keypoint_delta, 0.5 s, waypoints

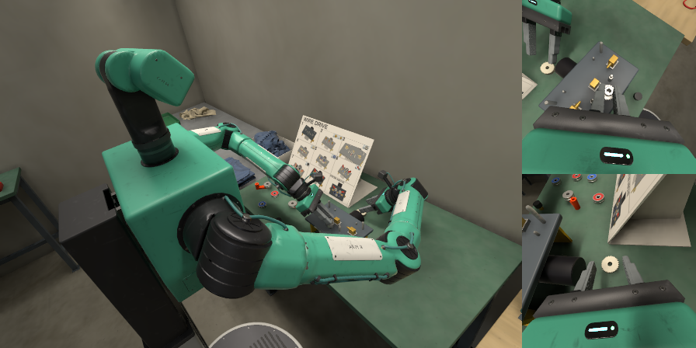R 276 799 847, -56 66 51, 67 -1 74, 51. L 109 720 723, 59 75 -31, -47 0 -88, 15. Base. Camera 851, -10 56 82, 98 18 0

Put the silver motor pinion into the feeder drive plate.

L500509500503499506497499494 B500500500
